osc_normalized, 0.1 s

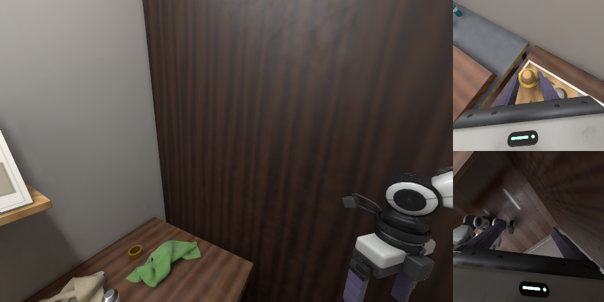R 327 -388 957, 0 0 -100, 0 -100 0, 128. L 15 885 887, 2 58 -82, 100 -4 0, 49. Base. Head -14 14. Camera 160 -23 1354, 94 -24 -25, -25 -97 0

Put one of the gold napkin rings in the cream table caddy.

[0.000, 0.000, 0.000, 0.000, 0.000, 0.000, -1.00, 0.000, 0.000, -0.015, 0.000, 0.000, 0.000, 0.54, 0.000, 0.000, 0.000, 0.000, 0.000]
